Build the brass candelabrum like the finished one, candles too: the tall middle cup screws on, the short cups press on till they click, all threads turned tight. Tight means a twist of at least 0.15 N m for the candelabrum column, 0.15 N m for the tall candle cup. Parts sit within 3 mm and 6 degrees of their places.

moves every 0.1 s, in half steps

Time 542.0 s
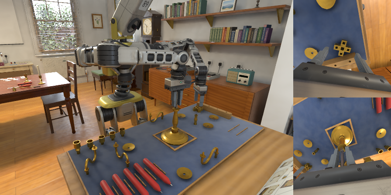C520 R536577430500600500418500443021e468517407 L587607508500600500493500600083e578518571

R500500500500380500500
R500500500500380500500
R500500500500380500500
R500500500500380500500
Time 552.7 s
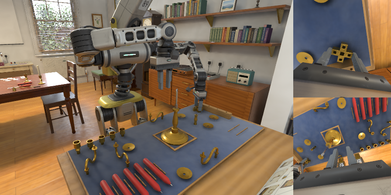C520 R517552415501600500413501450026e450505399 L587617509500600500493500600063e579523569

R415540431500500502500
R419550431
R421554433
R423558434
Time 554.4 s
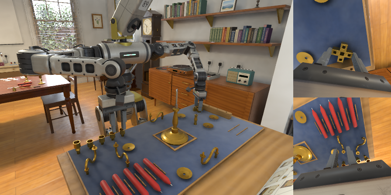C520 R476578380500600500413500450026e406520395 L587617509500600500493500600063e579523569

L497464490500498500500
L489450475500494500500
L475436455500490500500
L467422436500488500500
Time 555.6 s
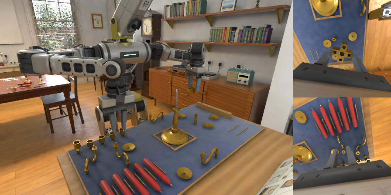C520 R476578380500600500413500450026e406520395 L567571473500600500471500596063e590536535

L444416420498484500500e506430388
Re502498500 L442422418498484500500e495414395
L437430413498482500500e482406400
L433442408498480500500e468398404
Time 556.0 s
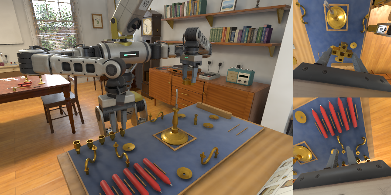C520 R476578380500600500413500450026e406520395 L553553454500600501458499591063e589520512

R500500500 L430458404498478500500e456406407
L430478404498478500500e449438408
L440500417498480500500e452476417
L458516439498484500500e466496442
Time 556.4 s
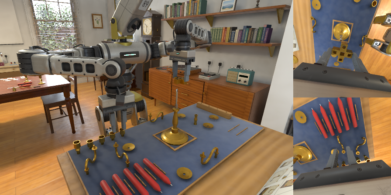C520 R476578380500600500413500450026e406520395 L539548434501600501445500583063e579506492

L476518465498490502500
L489508487
L498502498500498500500
hold
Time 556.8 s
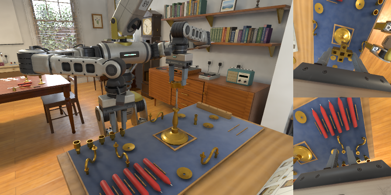C520 R476578380500600500413500450026e406520395 L535550430500600500440500580063e577506488

L500498500500500500500
L500500500
L502508502
L502522502
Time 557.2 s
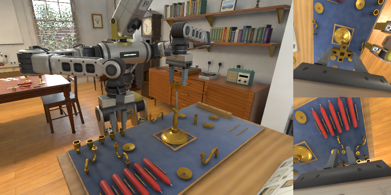C520 R476578380500600500413500450026e406520395 L535551430500600500440500580063e577507488

L500540500
L500554500
L500562500
L500560500
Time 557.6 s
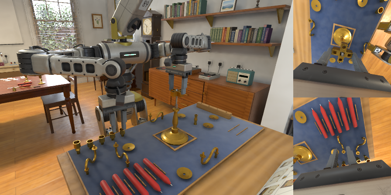C520 R476578380500600500413500450026e406520395 L536562430500600500440500580063e578512488

L500554500
L500538502
L500516502
hold
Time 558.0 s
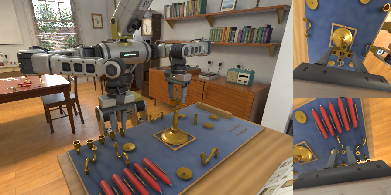C520 R476578380500600500413500450026e406520395 L536571430500600500440500580063e579516488

hold
L500498500
hold
L500504500
L500508500
L500510500
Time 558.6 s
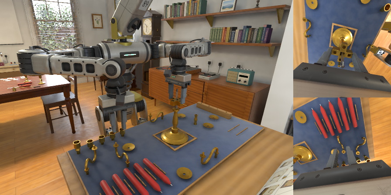C520 R476578380500600500413500450026e406520395 L536572430500600500440500580063e579517488

L500510500
L498510500
L500512500
L500510500
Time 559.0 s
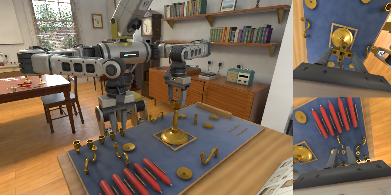C520 R476578380500600500413500450026e406520395 L535574430500600500441500580063e579518488

L500510500
L500510500
L500510500
hold
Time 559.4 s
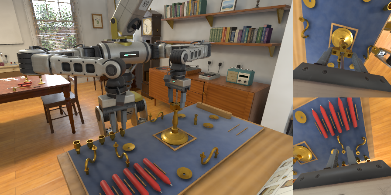C520 R476578380500600500413500450026e406520395 L535577430500600500440500580063e579519488

hold
L500502500500500502515
hold
hold
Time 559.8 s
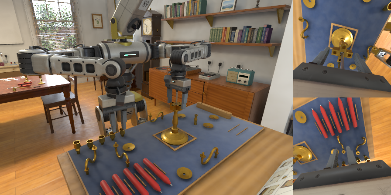C520 R476578380500600500413500450026e406520395 L536577430499600500440500580078e579520488

hold
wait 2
R513498509504496502500 L500476500
R526502517506492503504 L504454502
R524526519508488505500 L523460512500496500500
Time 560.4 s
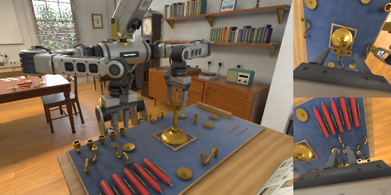C520 R479578381499600502415500448030e409520394 L536572430499600500440500580078e579518488

R512556515508488505500 L545484529500492498500
R503580506508488505500 L572498546500490500500
R496588500508490505500 L592502558500488500500e542500593
R494576497506492505500 L604506567500486500500e538504601
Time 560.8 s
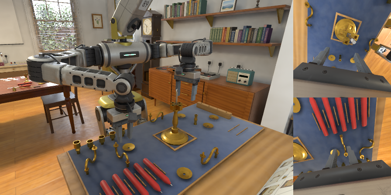C520 R480593383494600508419500441030e414527393 L550570439500600500435500576078e586517502

R496554496 L605510569500486500500e530508602
R500528498500498500500 L603514571500484500500e521510603
L603516573500480500500
L603518573502476498500
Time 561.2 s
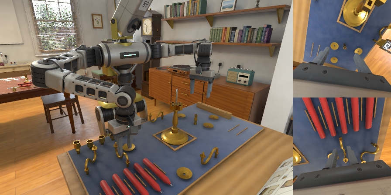C520 R480601383493599509421500439030e415530393 L572573454499600499426500567078e591519524

L601522573502472498500
L600520567500472500500
L596518558500474500500
L578512544502482500500
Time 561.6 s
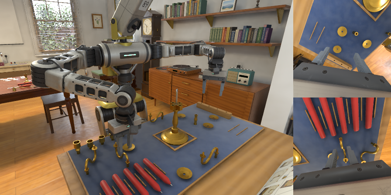C520 R480600383493599509421500439030e415530393 L593577468500600499414500551078e590522541

L555508530502488498500
L529504515
hold
hold
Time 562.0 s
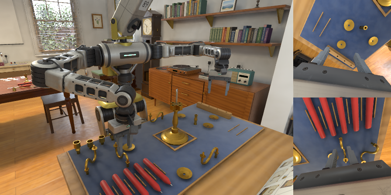C520 R480600383493599509421500439030e415530393 L601578472500600500412500547078e590523544

L500500498500500500500
hold
R500502500
R500520500
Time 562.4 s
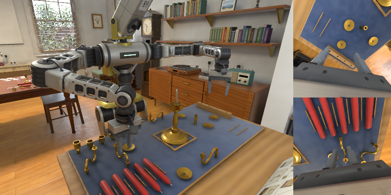C520 R480601383493599509421500439030e415530393 L601578472500600500412500547078e590523543

R500538502
R498548504
R498542502
R500526502
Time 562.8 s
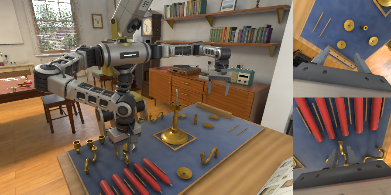C520 R480609383493599509421500439030e416534393 L601578472500600500412500547078e590523543

hold
R500502500
R500500500500500500470
hold
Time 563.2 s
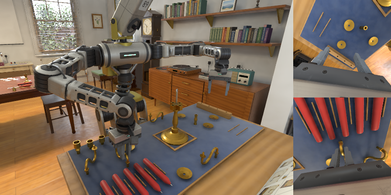C520 R480610383493599509421500439015e416534393 L601578472500600500412500547078e590523543

R500500500
hold
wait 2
R500480500
R502460502500498500500
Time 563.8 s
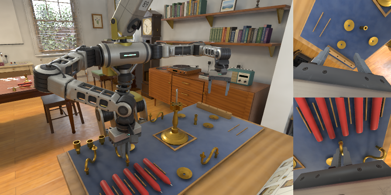C520 R480609383493599509421500439009e416534393 L601578472500600500412500547078e590523543

R511448509498480498500
R524442521498460498500e517468496
R541426534498442498500
R551410546498428496500
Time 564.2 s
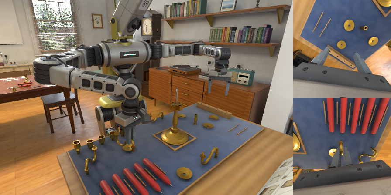C520 R486594389493600505445500417009e418527393 L601578472500600500412500547078e590523543

R559404554498420496500
R562406557498418496500
R572414562499420494500
R577422566501424494500
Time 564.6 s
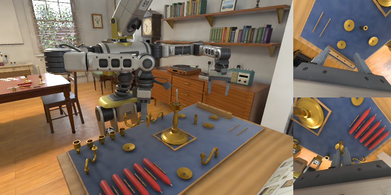C520 R500575401496600500501500400009e429519393 L601578472500600500412500547078e590523543

R585434571501432494500
R589446574501440494500
R591460574502446496500
R587470572502452496500
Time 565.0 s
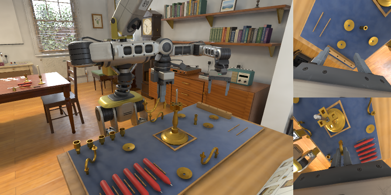C520 R519564417499600500544500410009e448514397 L601578472500600500412500547078e590523543

R570484558502460496500
R548494539500470498500
R524500519500484498500
hold
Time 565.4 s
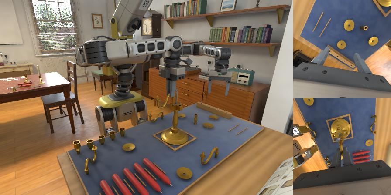C520 R528563424501600500560500420009e459513402 L601578472500600500412500547078e590523543

hold
hold
R500500500
R500504500
R500506500
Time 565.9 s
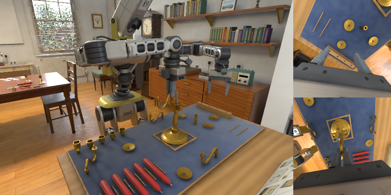C520 R528563424501600500559500420009e459514402 L601578472500600500412500547078e590523543

R498508498
R498508498
R498510500
R500510500
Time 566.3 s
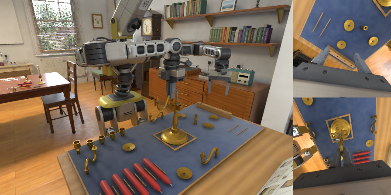C520 R527565424501600500559500419009e459515401 L601578472500600500412500547078e590523543

R500510500
R500510500
R500512500
R500510500
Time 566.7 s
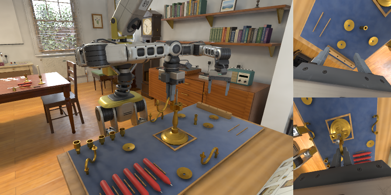C520 R528567424501600500559500419009e459516401 L601578472500600500412500547078e590523543

R500510500
R500510500e498498500
R500512500
R500510500
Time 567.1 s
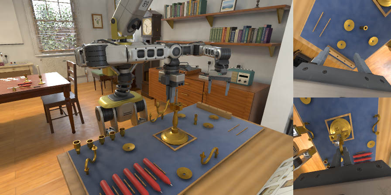C520 R528570424501600500559500419009e459516401 L601578472500600500412500547078e590523543

hold
hold
hold
R500502500500500500516
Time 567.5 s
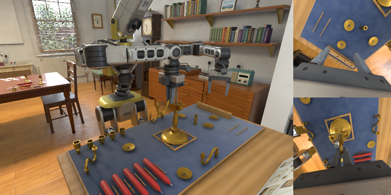C520 R528570424501600500559500419010e459516401 L601578472500600500412500547078e590523543

hold
hold
hold
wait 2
R500476500
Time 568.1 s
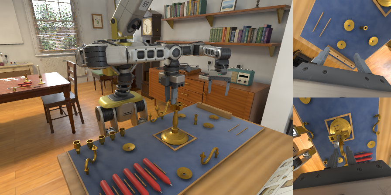C520 R527570424501600500559500419025e459517401 L601578472500600500412500547078e590523543

R496454498500498500500
R482458484500490500500
R459478468502482500500
R433492447502478498500
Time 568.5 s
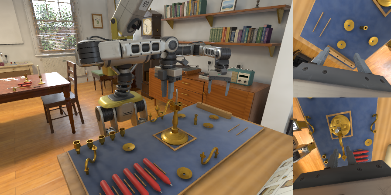C520 R522563419501600501566500425025e454513399 L601578472500600500412500547078e590523543

R413500432502474496500
R401510429504472498500
R397520431504472498500
R396530433504472498500
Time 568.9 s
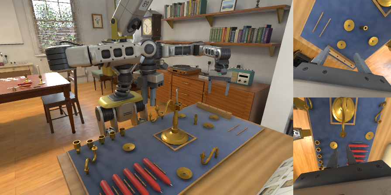C520 R501566404503600504580500440025e431517393 L601578472500600500412500547078e590523543

R396536437502470498500
R398544441502470500500
R399550443504470500505e400518516
R399556447504472500500 Le500498502
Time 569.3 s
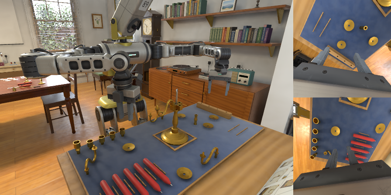C520 R481574393503600506590500456030e408523394 L601578472500600500412500547078e590523543

R401558449504472498500
R403562450502470500500
R405566450502470500500
R409568452504472500500
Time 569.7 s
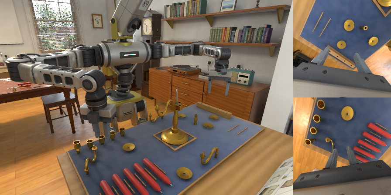C520 R458589381502600510598500479030e391527400 L601578472500600500412500547078e590523543

R416566457504474500500
R437556467502478500500
R458542477500482500500
R481522488
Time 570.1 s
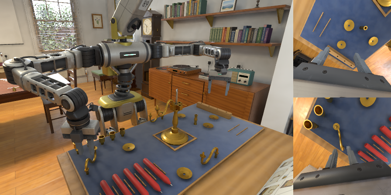C520 R446600375500599512600500493030e385530404 L601578472500600500412500547078e590523543

R494508497
R500500500
hold
R500502500
R502520500
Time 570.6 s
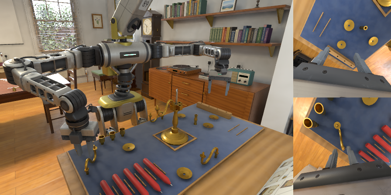C520 R446600375500599511600500493030e385530404 L601578472500600500412500547078e590523543

R502538502
R500546502
R500542500
R500526500
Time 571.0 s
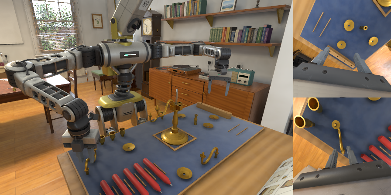C520 R446609375500599511600501493030e386533403 L601578472500600500412500547078e590523543

hold
hold
R500500500500502500470
hold
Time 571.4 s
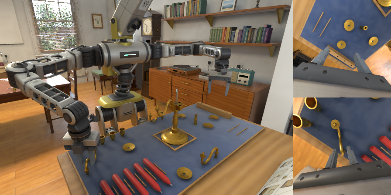C520 R446610375500599511600500493030e386533403 L601578472500600500412500547078e590523543

R500500500500500500500
hold
hold
hold
R500480500
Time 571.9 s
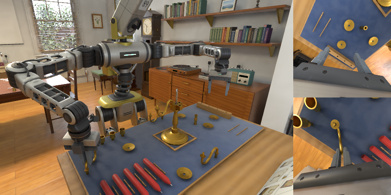C520 R446610375500599511600501493009e386533403 L601578472500600500412500547078e590523543

R504462502
R521454514500506500500
R539456530500512500500
R563452549498514500500
